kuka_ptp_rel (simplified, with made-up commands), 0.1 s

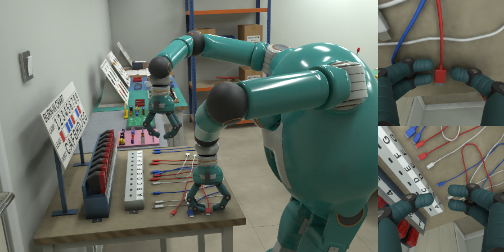R joints 104 52 -87 98 101 -78 -87, 472 -105 179, 2 2 -100, -89 45 -1, 19, tips 0 -19 130, 12 17 131, -12 17 131. L joints 94 39 -104 113 78 -67 85, 354 95 0, 2 12 -99, -98 18 0, 22, tips 0 21 129, 12 -18 130, -12 -19 131. Torso joints 479. Base. Camera 521 1140 587, -11 -95 -29, -99 12 -4

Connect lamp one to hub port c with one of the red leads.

L: GRIP(16.8)
L: SET_thumb({thumb_x 0.0, thumb_y -5.3, thumb_z -0.5})
L: SET_index({index_x 0.0, index_y 6.5, index_z -1.7})
L: SET_middle({middle_x 0.0, middle_y 5.1, middle_z 0.1})
